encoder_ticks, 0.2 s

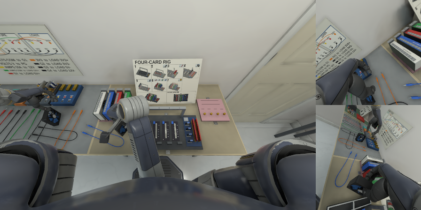R joints 77 -51 -119 107 -32 -92 -33, 300 174 188, 0 0 -100, 54 84 0, 20, tips 14 29 124, 24 63 125, 6 63 126, -10 43 56, -22 41 51. L joints 103 71 -71 92 81 -73 -17, 386 533 208, 0 0 -100, -100 0 0, 37, tips 15 -21 124, 24 -73 125, 7 -73 125, -10 -40 66, -22 -39 60. Torso joints 619. Base. Head 0 57. Camera 101 3 646, 54 0 -84, 0 -100 0
2919,1463,699,3263,1688,1000,1675,20,14,29,124,24,63,125,6,63,126,-10,43,56,-22,41,51,3223,2858,1236,3100,2973,1218,1856,37,15,-21,124,24,-73,125,7,-73,125,-10,-40,66,-22,-39,60,619,0,0,2048,2047,2699

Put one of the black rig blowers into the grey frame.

2926,1492,727,3301,1774,944,1560,5,17,49,117,22,53,122,6,52,121,-10,43,56,-21,41,51,3223,2858,1236,3100,2973,1218,1856,37,15,-21,124,24,-73,125,7,-73,125,-10,-40,66,-21,-39,60,619,0,0,2048,2046,2699
